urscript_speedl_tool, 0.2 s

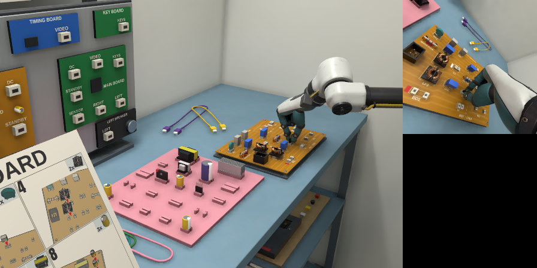R 256 450 1044, 12 98 14, -76 0 65, 0, tips 16 37 125, 17 51 125, 7 45 63, -10 43 56, -22 42 50. Base. Camera 489, 1 40 92, 100 -3 0

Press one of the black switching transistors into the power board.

speedl(in_tool([0.000, 0.000, 0.000, 0.00, 0.00, 0.00]), a=5)
rq_move(255)
set_thumb([-0.015, -0.065, 0.020])
set_index([-0.005, 0.036, 0.010])
set_middle([0.000, 0.000, 0.000])
set_ring([0.000, 0.000, 0.000])
set_little([0.000, 0.000, 0.000])
set_base([0.000, 0.000, 0.00])
